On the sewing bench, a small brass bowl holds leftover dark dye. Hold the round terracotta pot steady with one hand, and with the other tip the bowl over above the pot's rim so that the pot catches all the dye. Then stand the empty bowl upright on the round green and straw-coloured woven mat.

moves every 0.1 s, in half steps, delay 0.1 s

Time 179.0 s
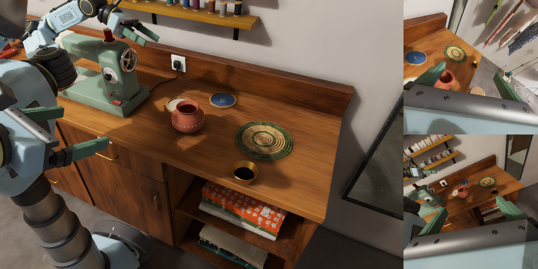C542 R450576338549541577582510443110e423620259 L462590460585543471482472406110e351599491

hold
R500496500 L500496500
R500484500e500484500 L500484500e500484500
R500470500e500470500 L500470500e500468500
R500456500e502458501 L500458500e502460501
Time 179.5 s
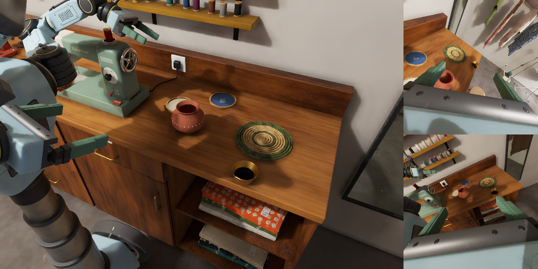C542 R450573338549541577582510443110e423616259 L462586460585543471482472406110e351596491

R500448500e504448500 L500448500e504454502
R500452500e503452499 L500450500e504456502
R500460500e500460500 L500460500e502460501
R500462500e500462500 L500462500e498462499
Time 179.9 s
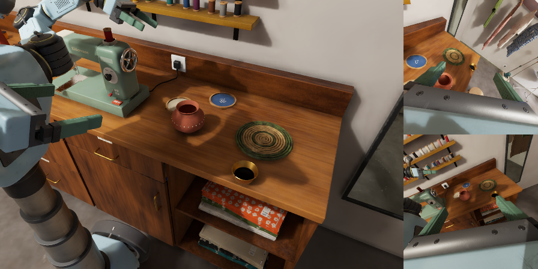C542 R450563337549541577582510443110e424606259 L462576460585543471482472406110e351586492

R500462500e500462500 L500462500e500462500
R500464500e500464500 L500462500e500462500
R500464500e498464499 L500464500e500464500
R500464500e498464499 L500464500e498462499
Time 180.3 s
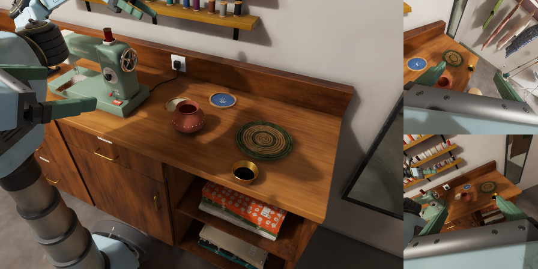C542 R450554338549541577582510443110e424598259 L462568460585543471482472406110e351578492

R500464500e500464500 L500464500e498462499
R500468500e499468502 L500468500e498466499
R500478500e494478499 L500478500e495472496
hold
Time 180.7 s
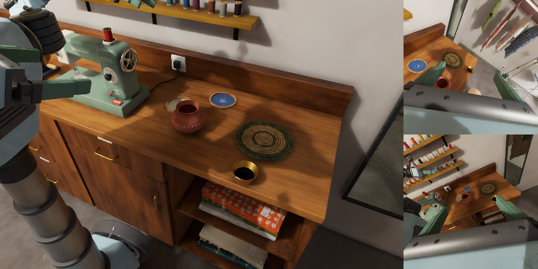C542 R450548338549541577582510443110e424592259 L462562460585543471482472406110e351572492

hold
hold
hold
hold
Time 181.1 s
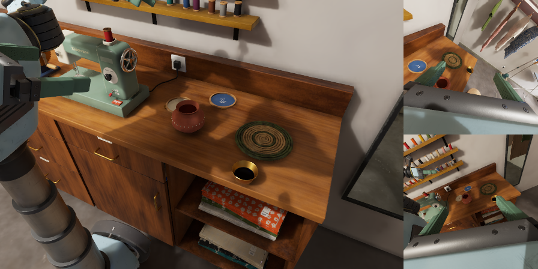C542 R450548337549541577582510443110e423591259 L462561460585543471482472406110e351570491

R503510503 L503504503e505506503
R506524507503498499500 L506514507501502503500e515514507
R511546514503496497500 L511528509505502504500e517526510
R518566519504494495500 L516544512506502505500e520528509
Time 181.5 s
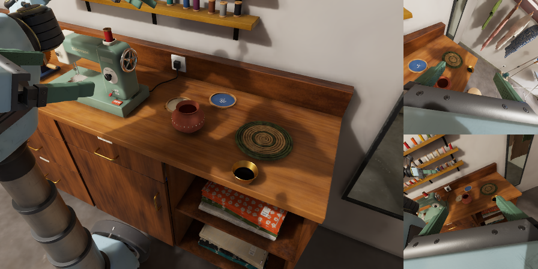C542 R451551338548540578582510444110e422594260 L463563460585544470482472406110e352572492

R522584523507492494500 L520562514509502509500e518520508
R523598526508492493500 L525572518510502511500e514502509
R524604529508492493500 L526580521510502511500e510492507
R526604530508490493500 L524586520512504512500e514490509
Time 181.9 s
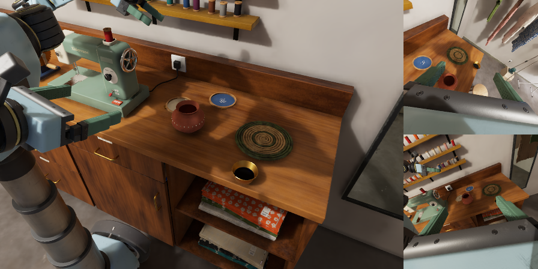C542 R456573345545533583586508450110e409618265 L468579464580553472482478404110e356575494

R526604530509490495500 L521588516512504512500e520490509
R524604529509492495500 L521590512511504514500e520488514
R524604529508492493500 L517592506511504514500e526486514
R524604529508490493500 L514590502514504513500e528490515
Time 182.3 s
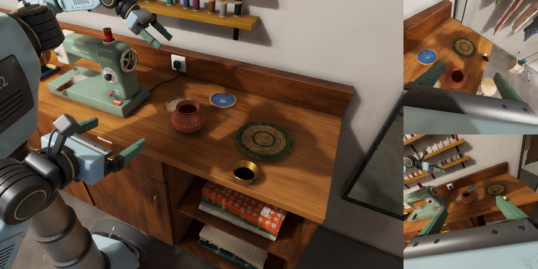C542 R462595351540525588590508457110e394633272 L473598467574562474480484403110e361573497

R524604529507490494500 L512590497514504513500e535490516
R524604529507490494500 L510590493511504514500e539496516
R524602529508490493500 L507590490511504514500e543500516
R524602529508492493500 L506590487512504512500e543504516
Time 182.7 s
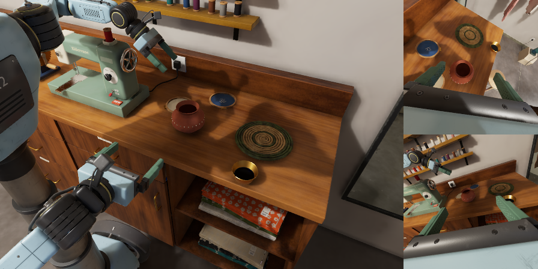C542 R468617357534518592593506464110e386639280 L476618466567571478478491403110e369572500

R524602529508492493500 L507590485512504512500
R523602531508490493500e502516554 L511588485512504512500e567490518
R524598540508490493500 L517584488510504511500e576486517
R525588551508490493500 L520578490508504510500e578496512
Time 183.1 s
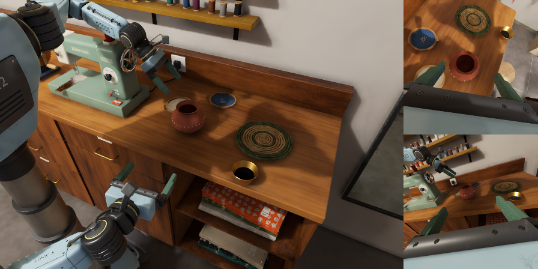C542 R473637362529511595595504470110e385642288 L478635463560578482476496403110e378572503

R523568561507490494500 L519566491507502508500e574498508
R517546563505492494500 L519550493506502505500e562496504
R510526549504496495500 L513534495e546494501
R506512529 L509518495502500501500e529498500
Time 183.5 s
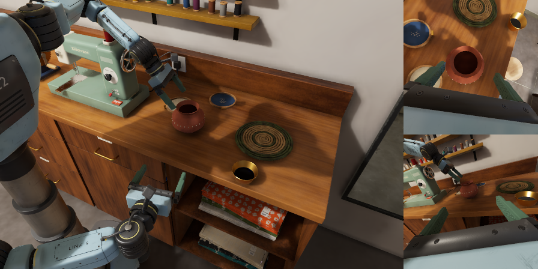C542 R478650375524504597597500476110e391642301 L482648461556581485475500403110e394571505

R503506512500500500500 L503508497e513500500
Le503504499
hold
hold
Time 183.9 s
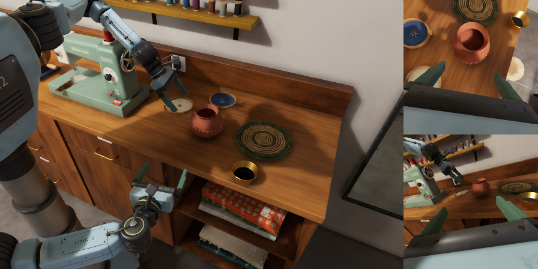C542 R478651378523503597597500477110e393642305 L483649461556582486475500403110e398570505

R500500500
hold
L503500499
L512500499
L527500495
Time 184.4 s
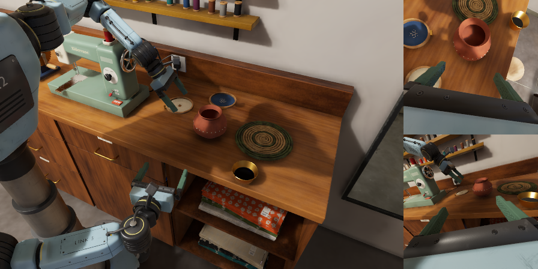C542 R478651378524504597597500476110e393642305 L484649461556582486475500403110e398571505

R500500500 L544500491
L556500488
L563500487
L563500487
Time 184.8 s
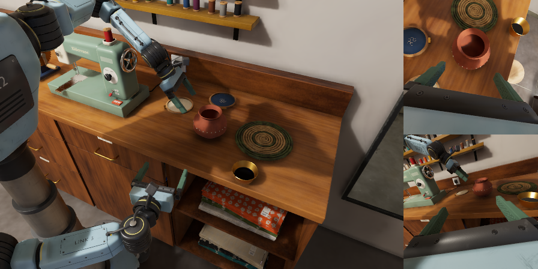C542 R478651378524504597597500476110e393642305 L495649459556582486475500403110e411570504

L561502486
L556510488
L546522490
L536530493
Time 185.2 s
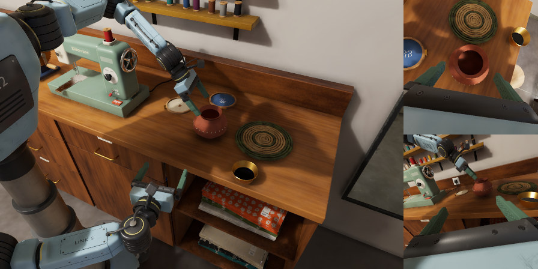C542 R478651378524504597597500476110e393642305 L506651457556582486475500403110e421570501

L530534492
L523534493
L516526494
L508516497
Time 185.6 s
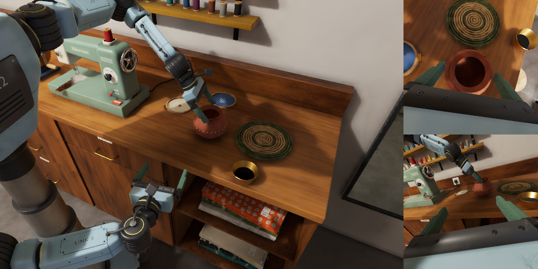C542 R478651378524504597597500476110e393642305 L513658455556582486475500403110e432571497

L503506499
hold
hold
L500500500500502500460
L502500501500502500460
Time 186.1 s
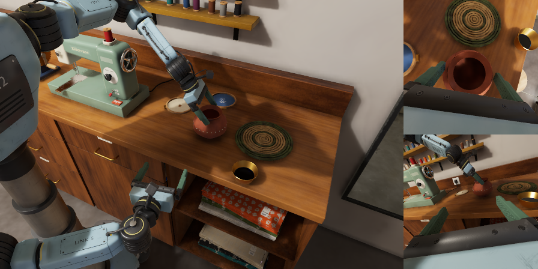C542 R478651378524504597597500476110e393642305 L513659455556582486475500403110e433572496

L502500501500500500460
L500500500500500500460
L500500500500500500490
L500500500500500500490
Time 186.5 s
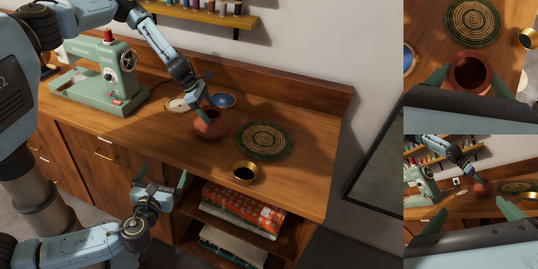C542 R478651378524504597597500476110e393642305 L513659455556582486474500403090e433572496

L500500500499500502490
hold
hold
hold
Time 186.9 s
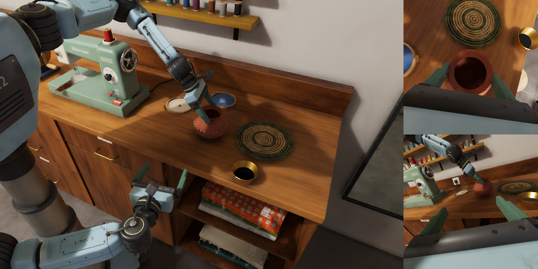C542 R478651378524504597597500476110e393642305 L513659455555582486474500403089e433572496

L500496500
L500486500
L500468496
L497450488
L488446473499498497500
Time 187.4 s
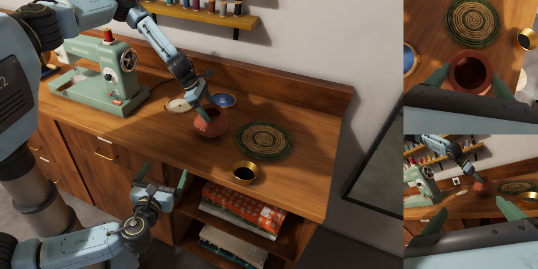C542 R478651378524504597597500476110e393642305 L513655454555583485474500403089e431571498

L478462452
L467482432
L460496415
L454504404
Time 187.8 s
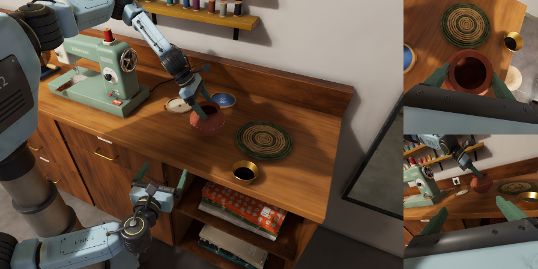C542 R478651378524504597597500476110e393642305 L508649443556582486475500403089e432570497

L451506400
L451506400
L451504400497500501500e566510453
L451504400e571514442
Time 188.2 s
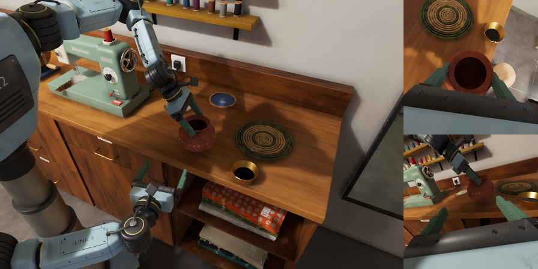C542 R478651378524504597597500476110e393642305 L499650425556582486475501403089e440573492

L453504401
L453506406
L459504417498498499500
L468502437
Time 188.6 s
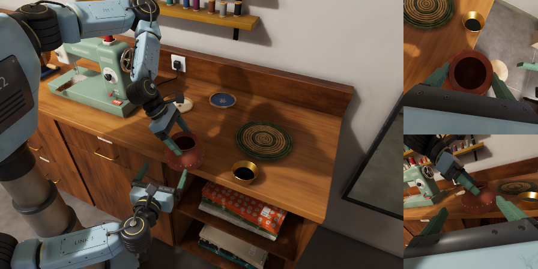C542 R478651378524504597597500476110e393642304 L489652404556582486476500403089e455577479

L478500457
L489500477
L494500493
L498498499
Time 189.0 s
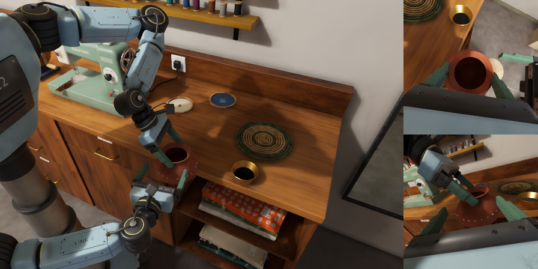C542 R478651378524504597597500476110e393642304 L484653394556582486477500403089e462581469

hold
hold
R505502509
R511504518
R516504532
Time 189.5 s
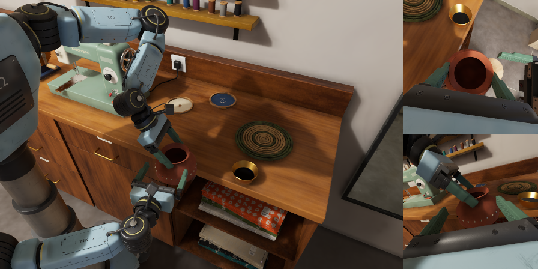C542 R479651378524503597597500476110e394642305 L484653394556582486477500403089e462581469

R519504540
R517504543
R514502542
R512500541
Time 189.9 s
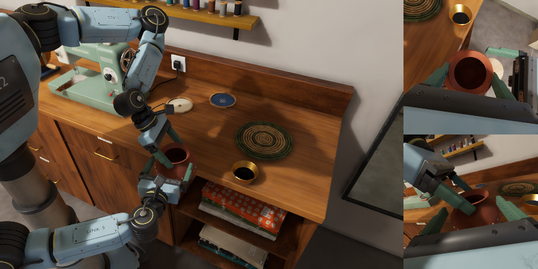C542 R483652387523503597597500477110e400639312 L484653394556582486477500403089e462581469

R508502539
R507502532
R504500524
R503500512
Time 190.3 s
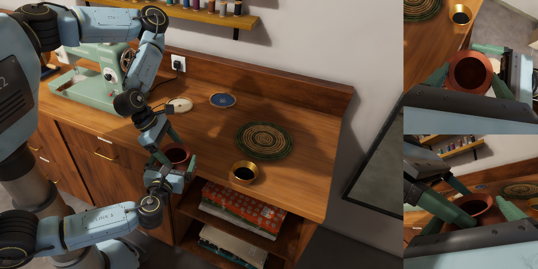C542 R485652395524503597597500476110e402637317 L484653394556582486477500403089e462581469

hold
hold
R498500499500498500460
R498500499500498500460
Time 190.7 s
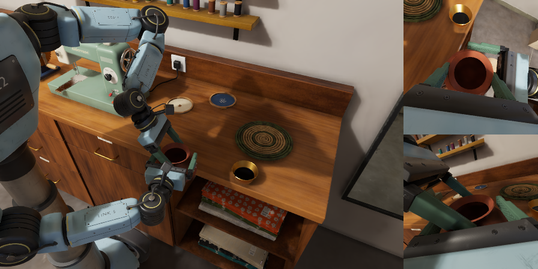C542 R485653396524503597597500476110e403637317 L484653394556582486477500403089e462581469

R500500500500500500460
R500500500500500500460
R500502500500500500490
R500502500498500499490
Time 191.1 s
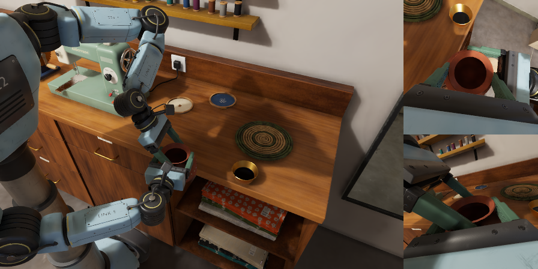C542 R485652396523503597597500477091e403637317 L484653394556582487477500403089e462581469

R500502500498500499490
hold
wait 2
L498498499500500500515
hold
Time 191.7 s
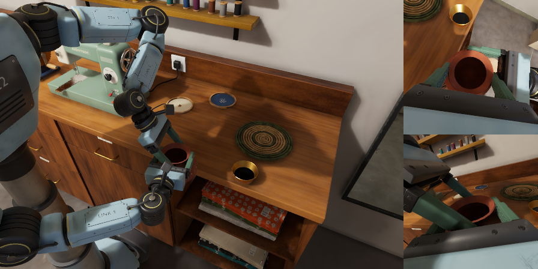C542 R485652396523503597597500477091e403637317 L484653394556582486477500403089e462581469

hold
hold
L499500502
L495492502
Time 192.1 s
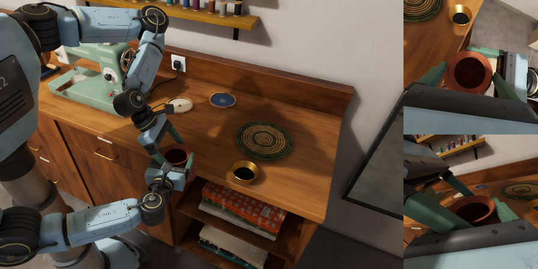C542 R485653396523504597597500477091e403637317 L484652394556582486477500403104e462581470

L490482502
R500498500 L482464505
L475450506
L477448507
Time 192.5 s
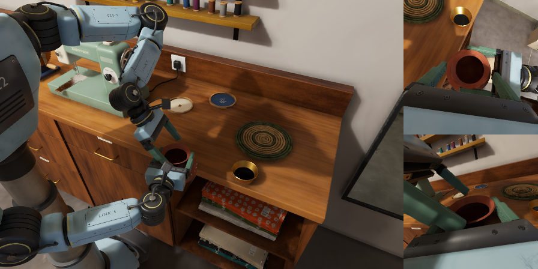C542 R485653396523504597597500477091e403637317 L480645395556582486477500403104e461578472

L488460508502502501506
L509476509500504500500
L532494508499508497500
L555508510499512497500
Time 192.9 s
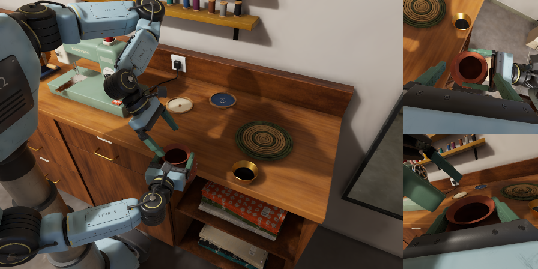C542 R485653396523504597597500477091e403637317 L480640396556582485474500403110e459575474

L574518512499516497500e485484517
L589522512499518497500
L597524514498520495500
L598524517498520495500
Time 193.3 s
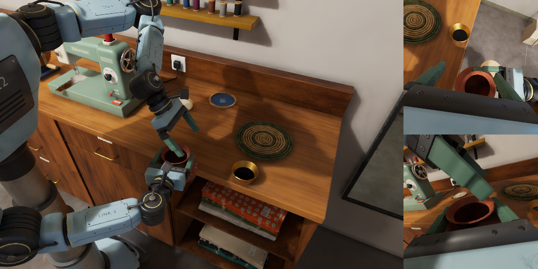C542 R485653396523504597597500477091e403637317 L500644399555580476461500408110e456572479

L598526517499520497500
L598528512499520497500
L596534507498520495500
L586548500498518495500
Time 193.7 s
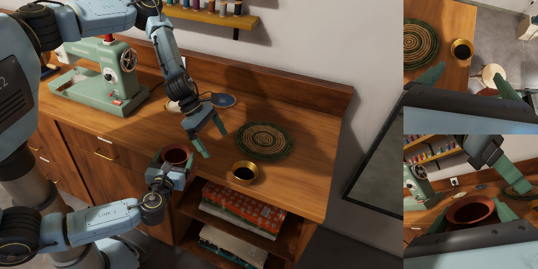C542 R485653396523504597597500477091e403637317 L521650401553578467448500415110e459572475

L574560492499514497500
L555564486499510497500
L538558480499508497500
L520544485
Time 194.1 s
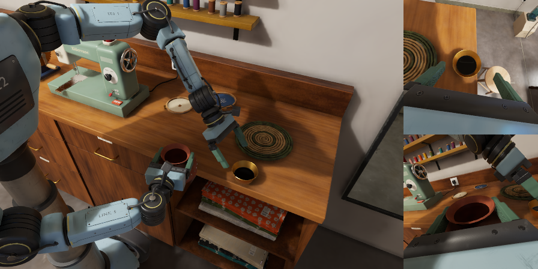C542 R485653396523504597597500477091e403637317 L535663399552577462441500419110e466577464

L511526490500502500500
L503514495
L499504497
hold
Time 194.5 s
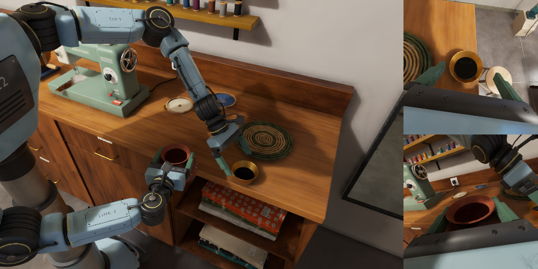C542 R485653396523504597597500477091e403637317 L536666398551577461440500420110e468579461

hold
L500500500
hold
L501502503
L505506509
L509516509
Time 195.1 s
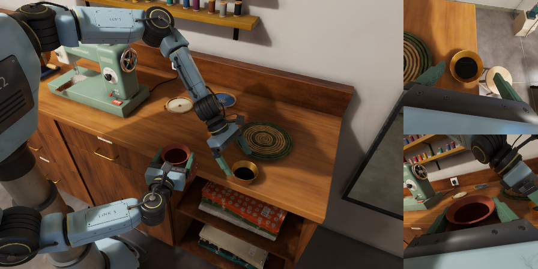C542 R485653396523504597597500477091e403637317 L536667398551577461440500420110e468579461

L516526499
L520532490
L523536484
L521530483
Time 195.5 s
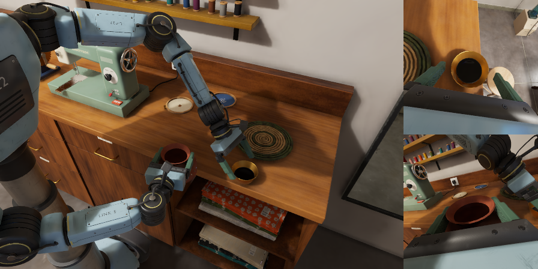C542 R485653396523504597597500477091e403637317 L541674397551577461440500420110e470582453

L515522487
L510512493
hold
hold
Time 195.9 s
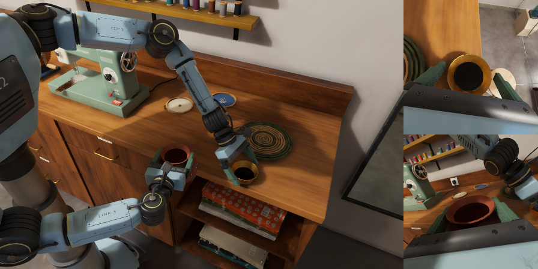C542 R485653396523504597597500477091e403637317 L543677395551577461440500420110e472584448

hold
L500500500500500500460
L500502500500500500460
L500502500500500500460
L498500499500500500460
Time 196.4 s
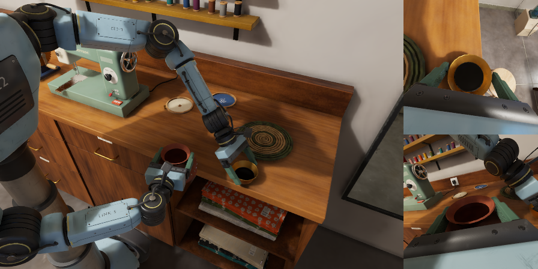C542 R485653396523504597597500477091e403637317 L543677395551577461440500420089e472584448

L498500499500500500490
L500500500500500500490
L500500500500502500490
hold
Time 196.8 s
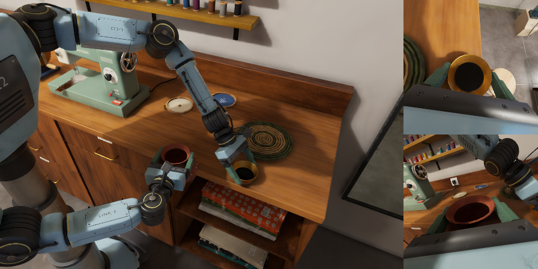C542 R485653396523504597597500477091e403637317 L543677395551577461440500420089e472584448

L500500500500500500500
hold
L500494500
L500484500
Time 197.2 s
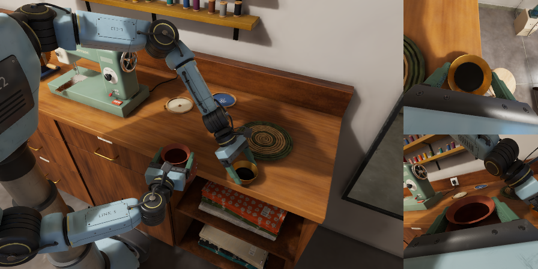C542 R485653396523504597597500477091e403637317 L543677395551577461440500420089e472583447

L499462502
L495438502
L484418501500502500500e486452553
L472408504
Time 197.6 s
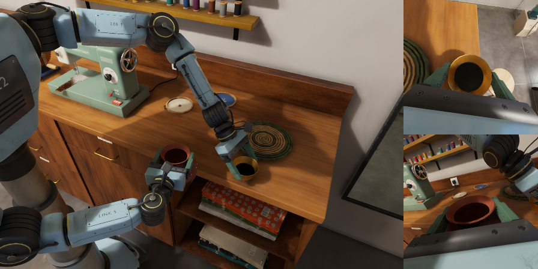C542 R485653396523504597597500477091e403637317 L543670395551577461440500420089e472578451

L455406506500506500500
L439410507500508500500e465458572
L425420510500510500500e453470578
L414430511500510500500
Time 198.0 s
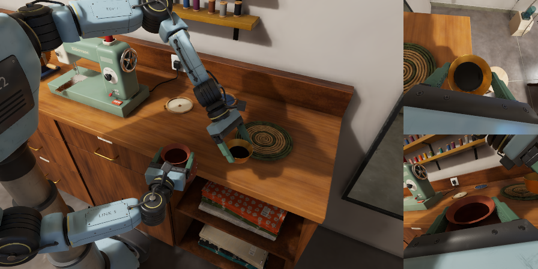C542 R485653396523504597597500477091e403637317 L533650397550577460437500423089e466568466

L405442511499512502500
L396460511499514502500
L391478511499514502500
L389496512500514500500
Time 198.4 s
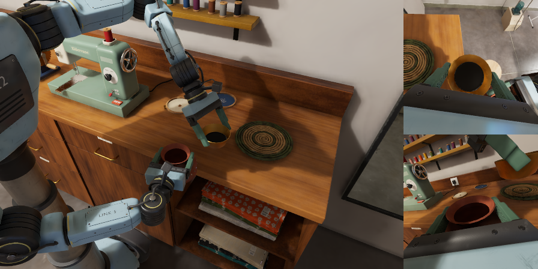C542 R485653396523504597597500477091e403637317 L513637399546577455430500428089e454564481

L393506512498514499500
L405510511497512501500e444522540
L428510509499508502500e457520526
L454506505501506503500
